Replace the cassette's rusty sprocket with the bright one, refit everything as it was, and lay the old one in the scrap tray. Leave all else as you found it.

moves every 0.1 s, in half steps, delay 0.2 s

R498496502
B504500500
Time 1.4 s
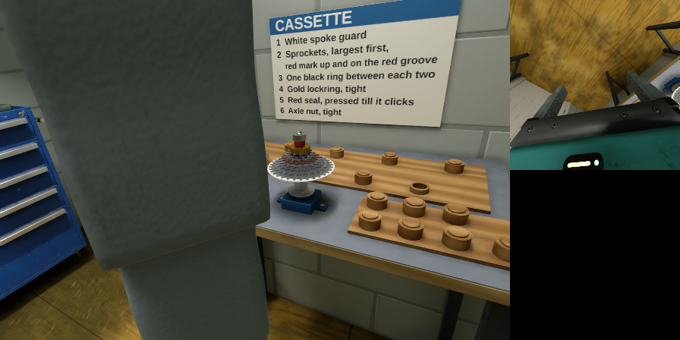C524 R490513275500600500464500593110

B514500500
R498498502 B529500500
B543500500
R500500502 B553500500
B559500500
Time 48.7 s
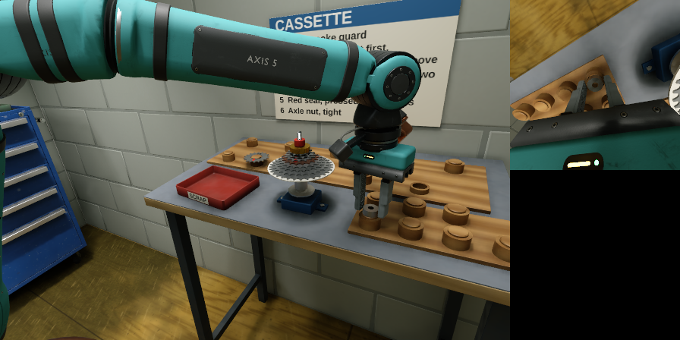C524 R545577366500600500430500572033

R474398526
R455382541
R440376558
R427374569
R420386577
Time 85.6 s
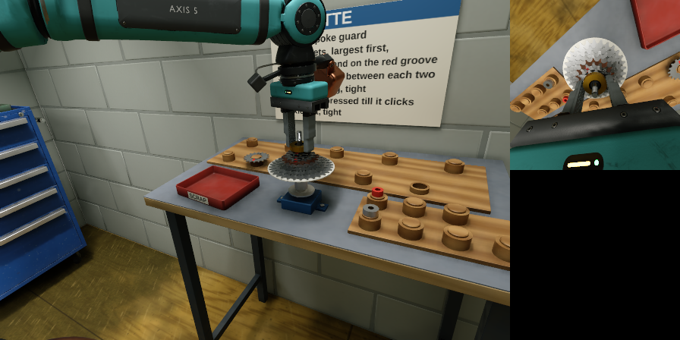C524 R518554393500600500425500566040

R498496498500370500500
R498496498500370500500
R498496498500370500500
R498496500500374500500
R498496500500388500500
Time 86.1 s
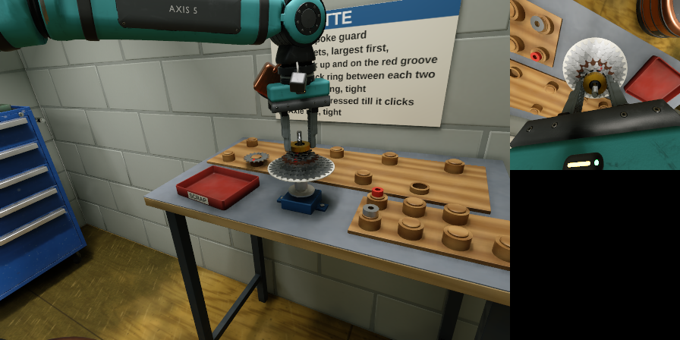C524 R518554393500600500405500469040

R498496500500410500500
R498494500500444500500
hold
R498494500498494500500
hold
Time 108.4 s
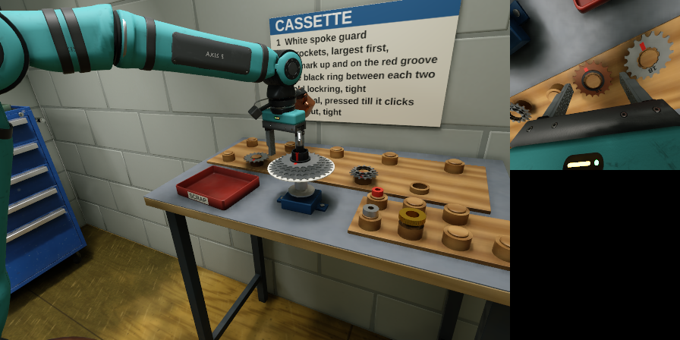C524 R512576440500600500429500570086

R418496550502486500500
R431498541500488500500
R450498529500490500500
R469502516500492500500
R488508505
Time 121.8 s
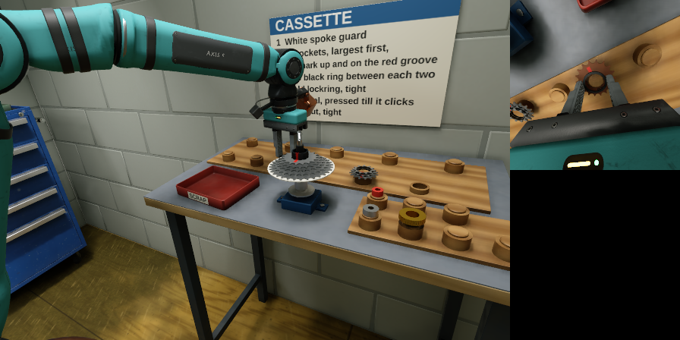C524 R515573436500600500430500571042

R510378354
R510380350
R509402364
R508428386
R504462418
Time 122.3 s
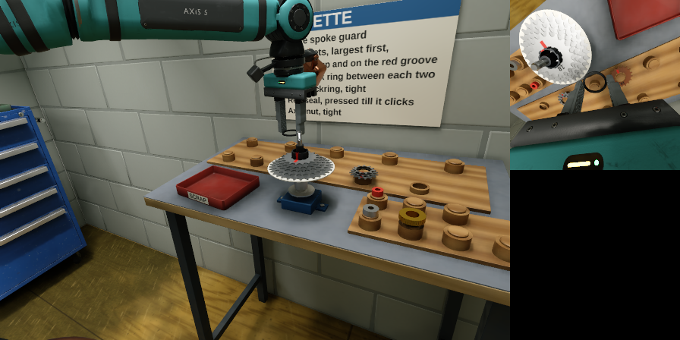C524 R517547408500600501430499571042

R504488446498502500500
R500516474
R499538488
R498556498
R498560500
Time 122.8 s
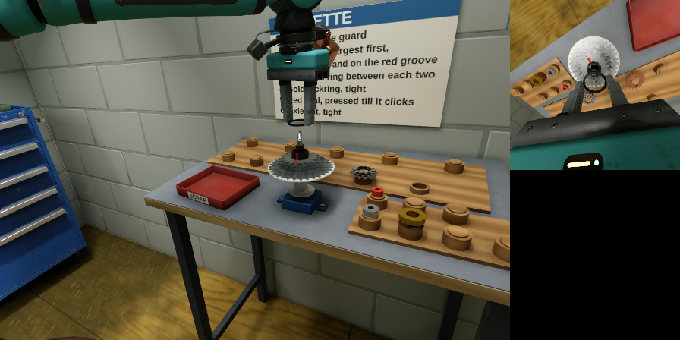C524 R518542393500600500431499572042

R498550500
R498532500
R498514500
hold
hold
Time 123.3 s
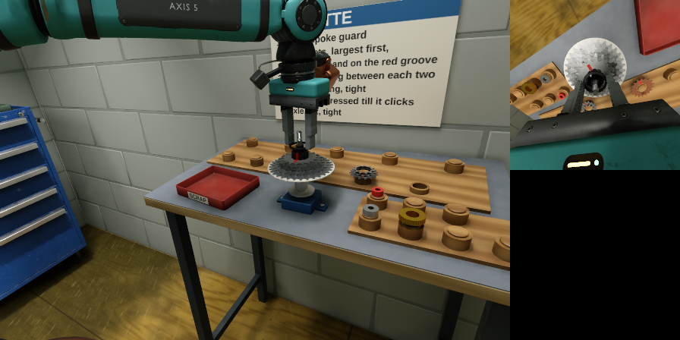C524 R518553393500600500431500572042

hold
R498498500
R498500500
R498504500
R500504500
R500502502
R498500500
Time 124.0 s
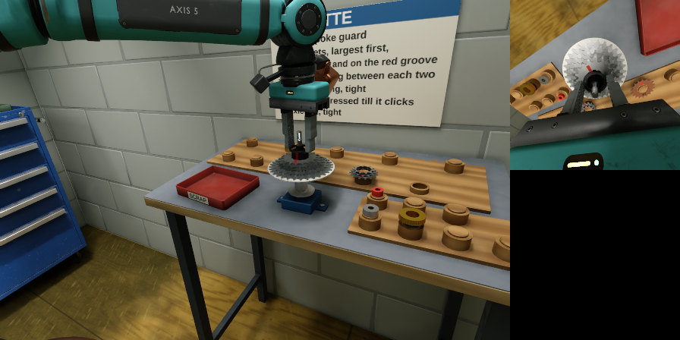C524 R518555393500600500430500572042

hold
hold
R500498498
hold
R498500498
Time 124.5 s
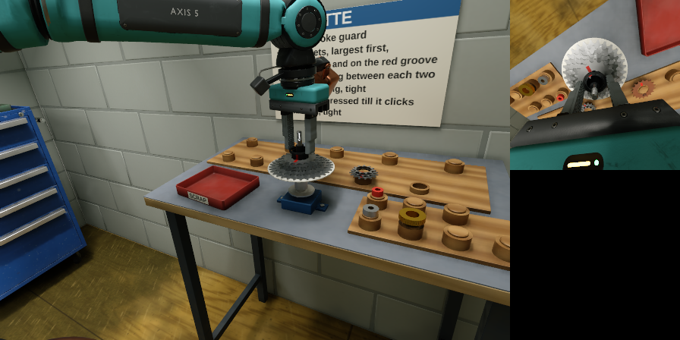C524 R518555394500600500430500572042

hold
R498500500
R498504500
R498508500
R498510500
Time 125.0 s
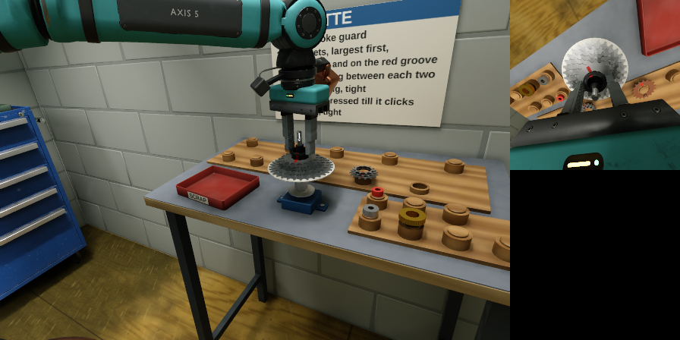C524 R518556393500600500431500572042

R498508500
R498510500
R498510500
hold
hold
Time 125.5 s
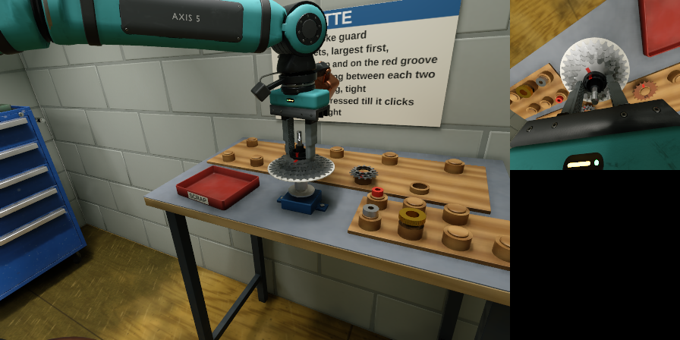C524 R518558394500600500431500572042

R498498500
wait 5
R498498498500500500532
hold
hold
R498496500
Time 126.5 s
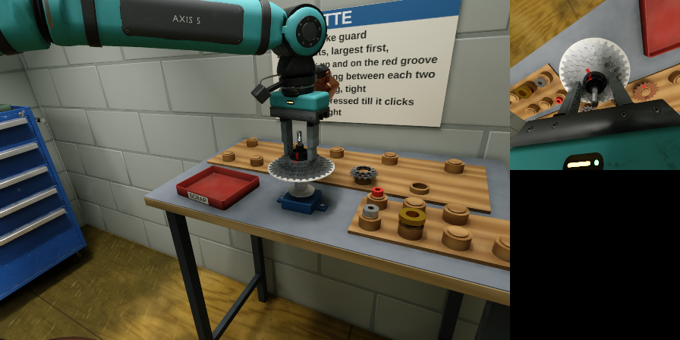C524 R518559393500600500430500572071

R498490500
R498478500
R498454500
R498424500
R498412500
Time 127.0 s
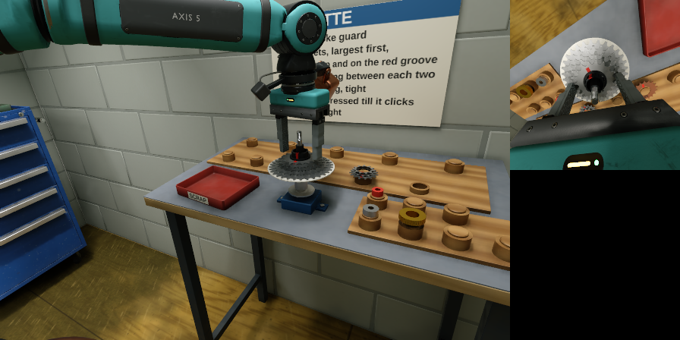C524 R518556393499600500430500572074

R498420498
R508446503
R521472510
R551500522
R582524534
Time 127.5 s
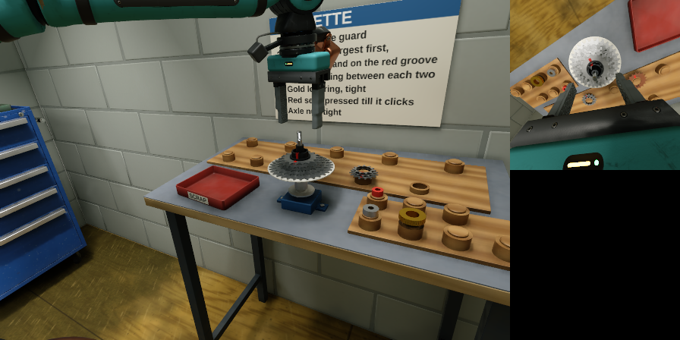C524 R519541394500600500430500572074

R609554544
R625582551
R623604551
R615612548
R594604539
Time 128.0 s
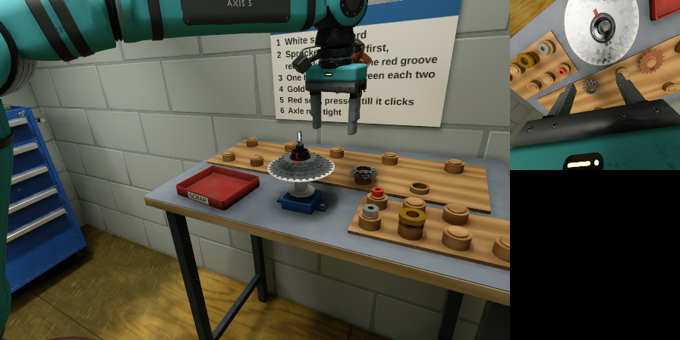C524 R543554404499600500431499572074

R564588527
R537566515
R514544507
R504524502
R498508500
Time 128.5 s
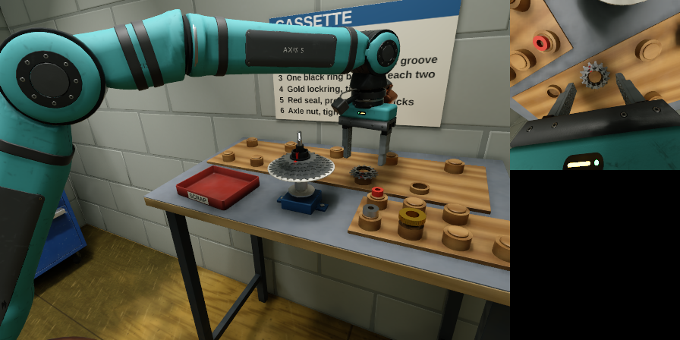C524 R558574410499600500431500572074

hold
hold
hold
R498508498
R498520498
R498528500
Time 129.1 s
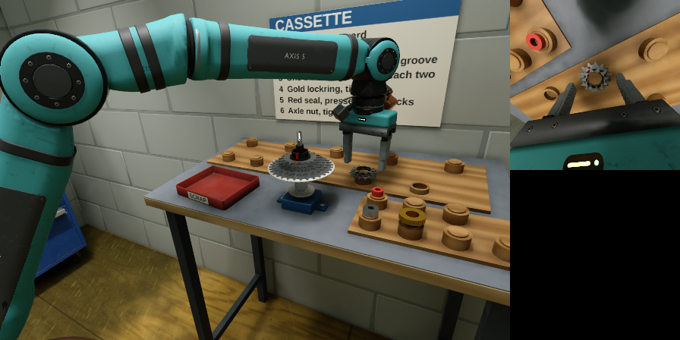C524 R558575410500600500430500572074

R498526500
R498516500
hold
hold
hold
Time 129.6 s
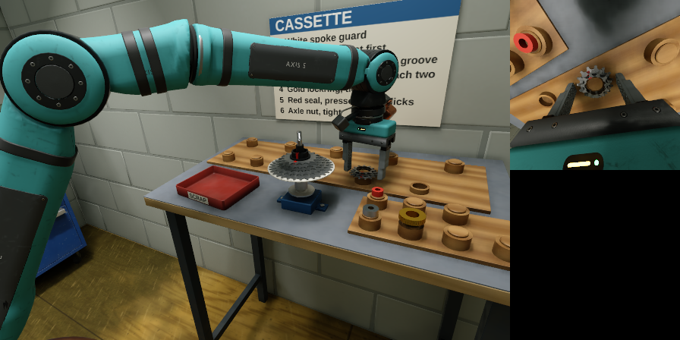C524 R558581410500600500430500572074

R498498500500500500460
R498498500500500500460
R498498500500500498460
R498498500500500498490
R498496500500500500490
R498490500500500500490
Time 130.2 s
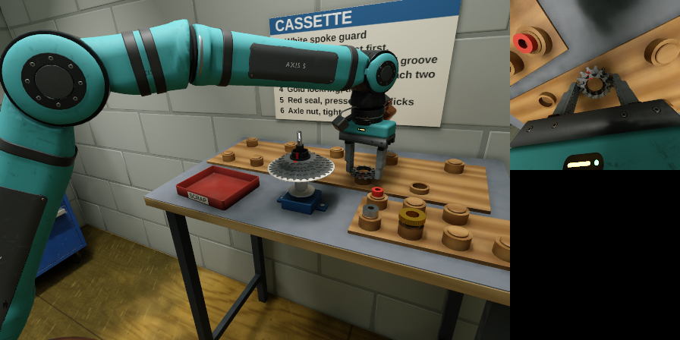C524 R558581410500600500430500572061

R498482498
R492464495
R482448493
R469428488
R451414481
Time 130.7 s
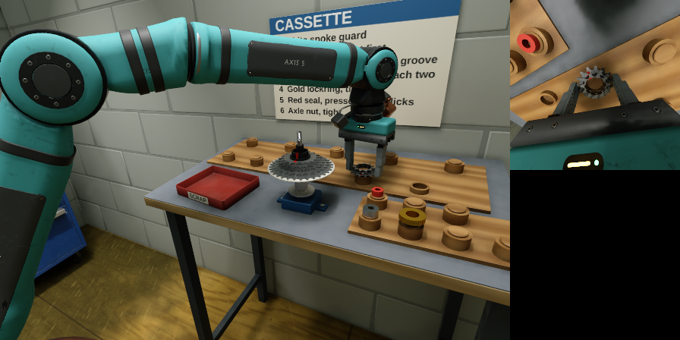C524 R557577410500600500430500572061

R432402471
R416396464
R405396459
R399398459
R399406459
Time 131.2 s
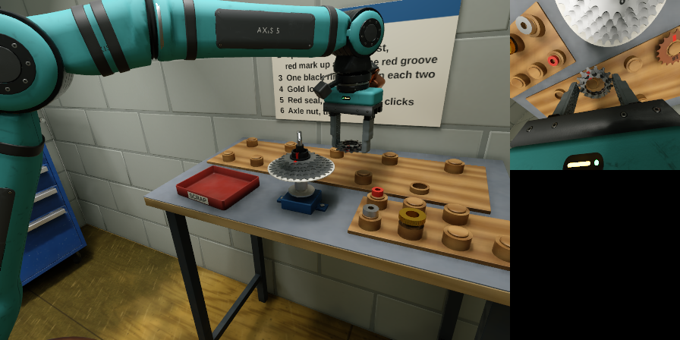C524 R544557404501600500430500572061

R404418461
R420440466
R436462473
R455490481
R471512488
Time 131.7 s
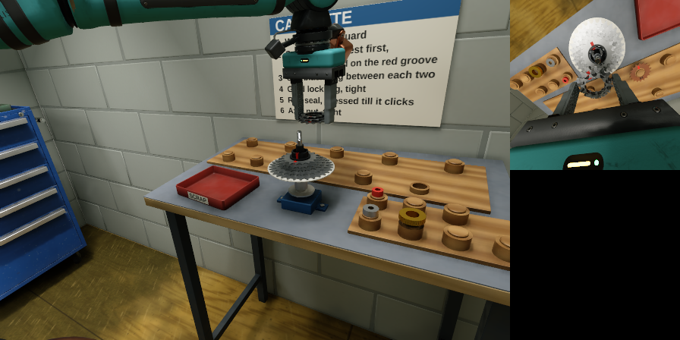C524 R523539395501600500430500572061

R484540493
R492558497
R496566498
R498560500
R498544500
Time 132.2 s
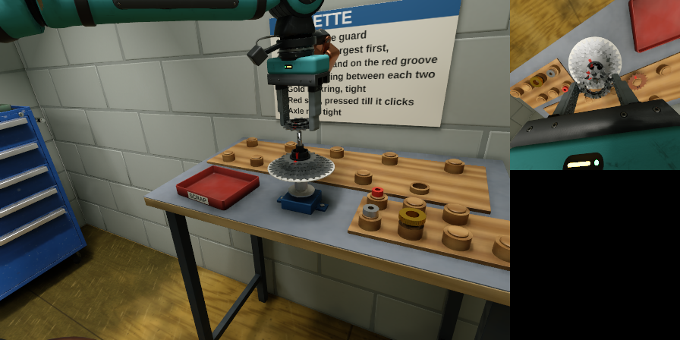C524 R518546393500600500430500572061

R498528500
R498512500
hold
hold
hold
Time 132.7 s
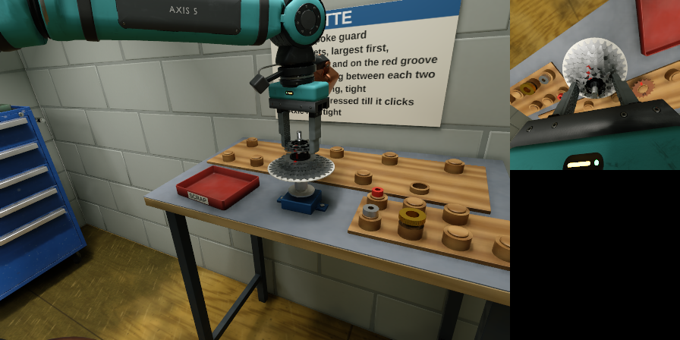C524 R518555393500600500430500572061

R498498498
R498502498
R498504498
R498502500
R498500500
R496500500
hold
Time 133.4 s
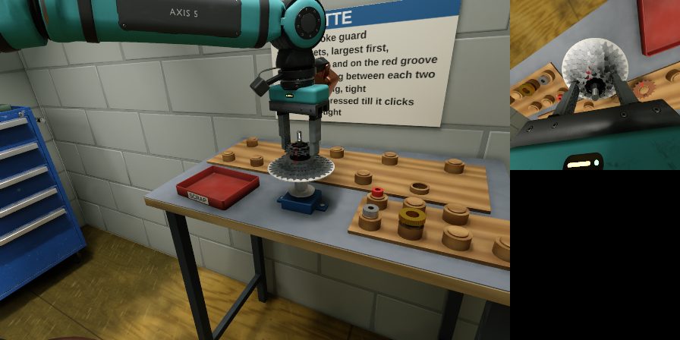C524 R518556393500600500430500572061

R500498498
R500498498
hold
R496500498
R498500500
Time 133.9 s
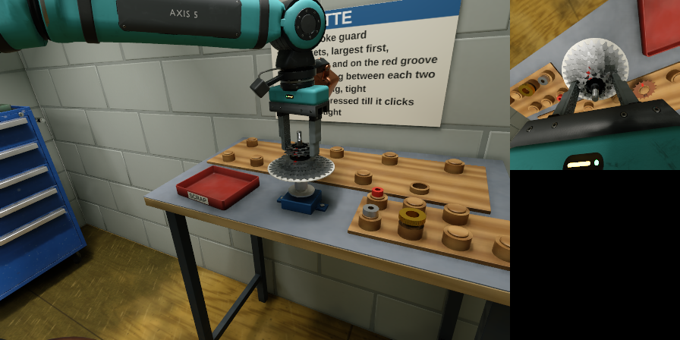C524 R518556393500600500430500572061

R498502500
R498506500
R498508500
R498510498
R498508498
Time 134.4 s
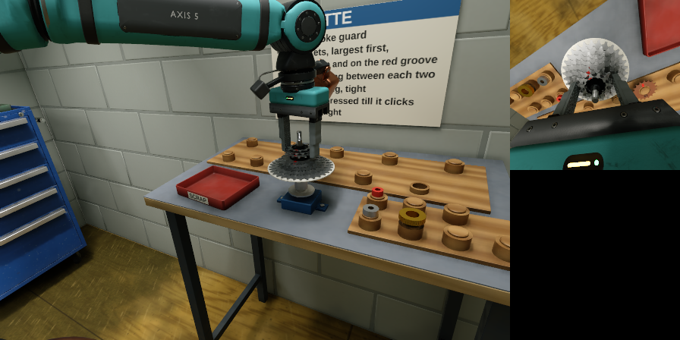C524 R518557393500600500430500572061

R498506498
hold
hold
R498500500500500500510
hold
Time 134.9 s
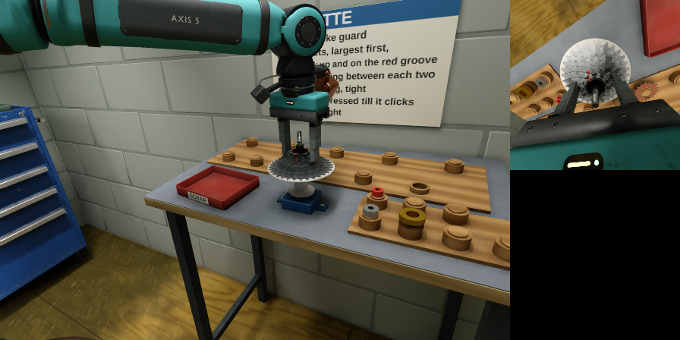C524 R518559393500600500430500572061

hold
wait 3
R498490500
R498478500
R498456500
R498436498
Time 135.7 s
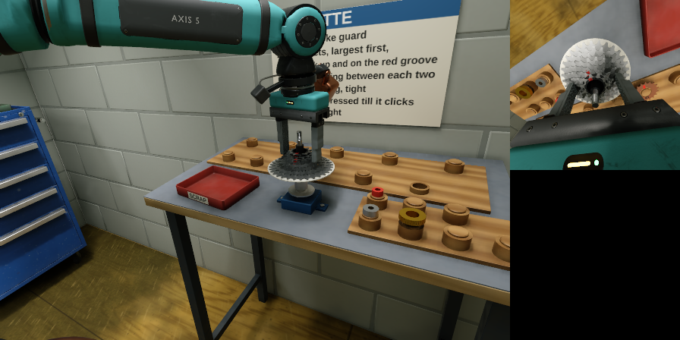C524 R518558393500600500430500572071

R498418498
R500412496
R511424489
R528444476
R555470454
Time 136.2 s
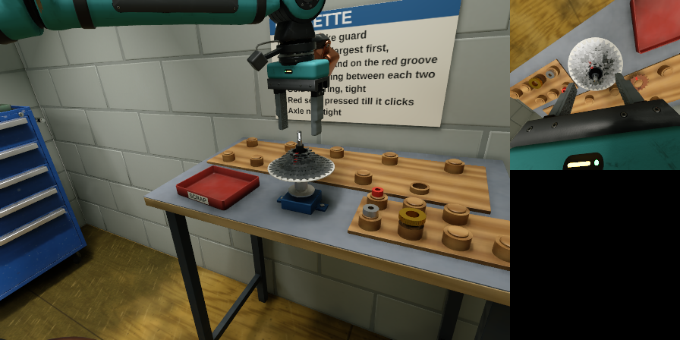C524 R518541393500600500430500572071

R579490433
R596516416
R605538409
R607570407
R607596409
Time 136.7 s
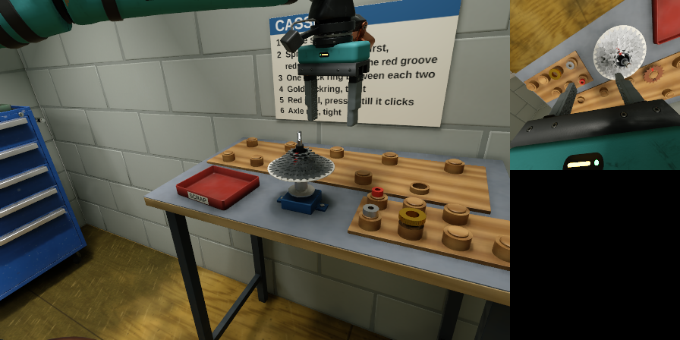C524 R536540378500600501430499572071

R598612417
R585612426
R562600444
R541584463
R517558483
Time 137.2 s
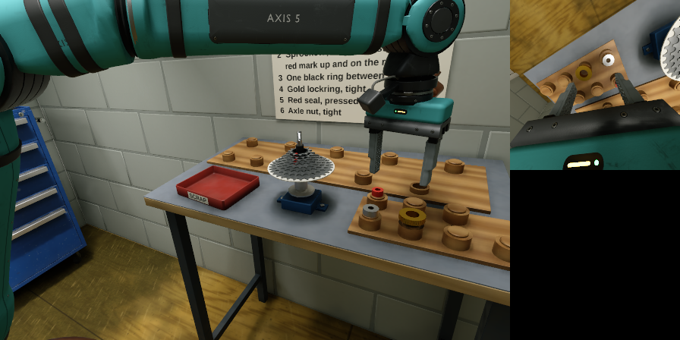C524 R557564360500600501431499572071

R504534494
R498516500
hold
hold
hold
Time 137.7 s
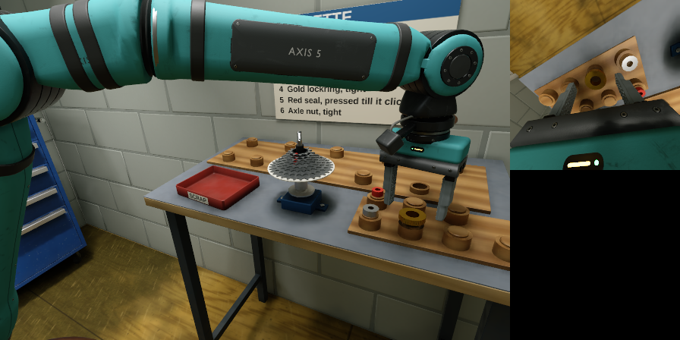C524 R560573357500600500430500572071

hold
hold
hold
R498496502
R498496504
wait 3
R496506500500500500479
R496516500
R498522500
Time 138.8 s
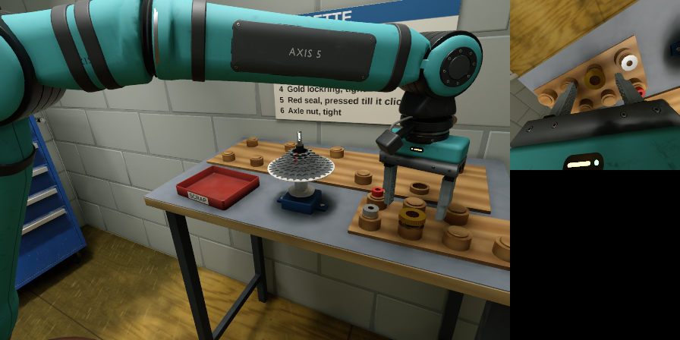C524 R560573358500600500430500572071

R498520502
hold
hold
R498498500
hold
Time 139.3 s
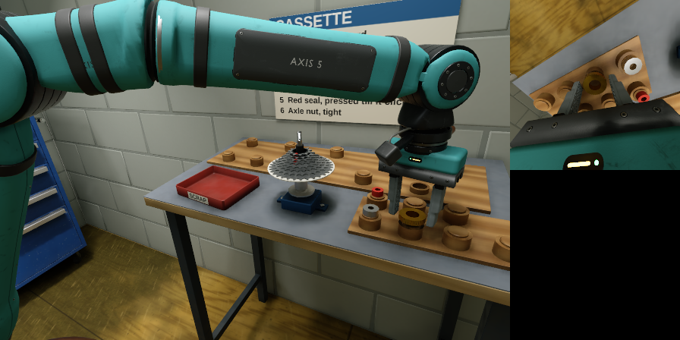C524 R560577358500600500430500572050

hold
hold
R498496502500500500479
hold
hold
hold
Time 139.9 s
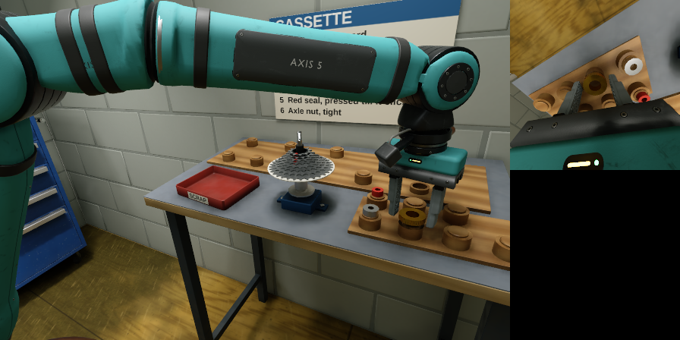C524 R560577358500600500430500572040

hold
R498488500
R496476502500496500500
R487452509500478500500
R475432520500456500500
R451410539500432498500
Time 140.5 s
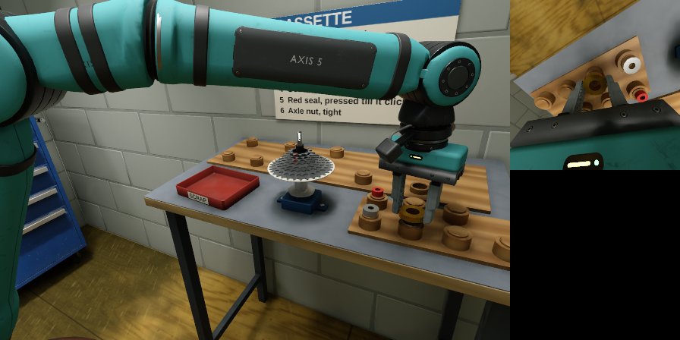C524 R560574358500600500428499569040

R430398557500416498500
R413392574500406500500
R404392580498404502500
R402396583500404502500
R400400583500404502500
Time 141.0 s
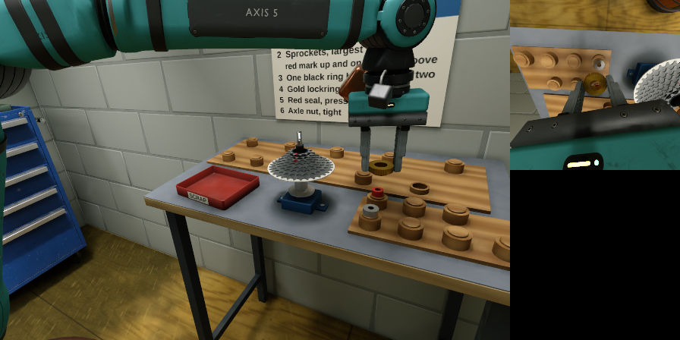C524 R545553371501600500401501511040

R402418579500404502500
R409442576500404500500
R423470565500404500500
R438490552500404502500
R455516535500404502500
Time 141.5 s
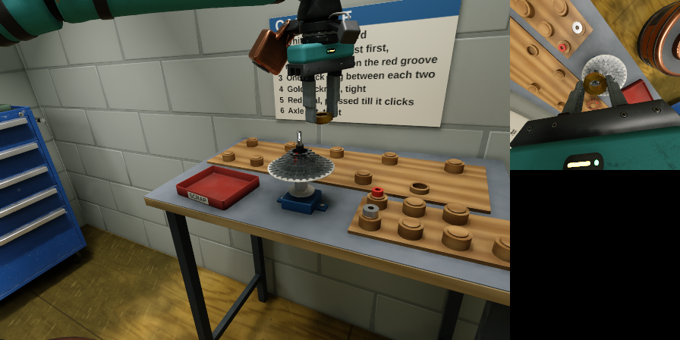C524 R524536388501600500420501439040

R470540522500406502500
R485556511500404500500
R494558504500406500500
R498548500500416500500
R498532500500434500500
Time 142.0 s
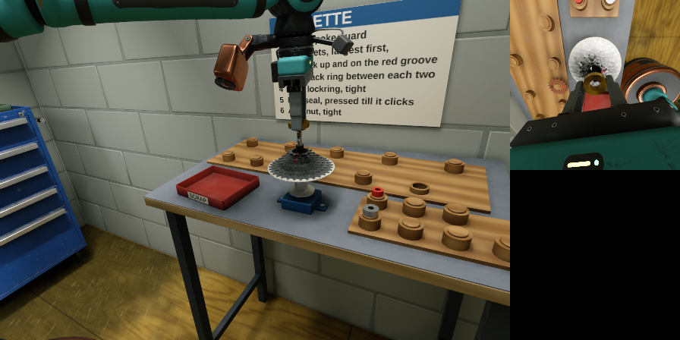C524 R518545394500600500484500401040

R498514500500460500500
hold
hold
hold
hold
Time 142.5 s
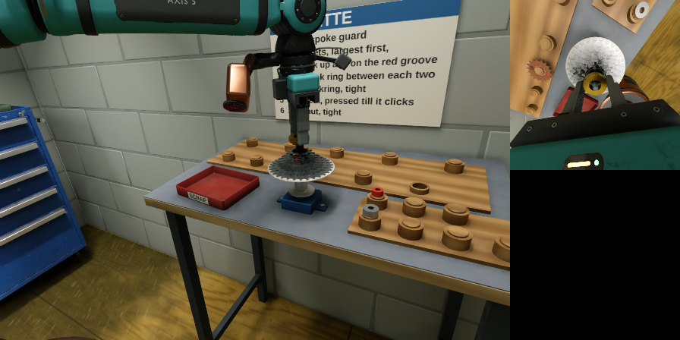C524 R518550394500600500515500401040

hold
R498498498
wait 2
R498498498
R498502498
R498504498
hold
R498500500
R500500500
